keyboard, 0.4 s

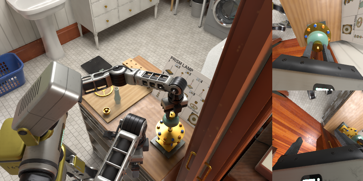R -8 752 343, 0 100 0, -5 0 100, 110. L 167 888 621, -1 100 0, 95 0 31, 33. Base. Camera 1151, 0 75 66, 100 0 0

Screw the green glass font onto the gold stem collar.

L> d4 f2 s8 q1 x11
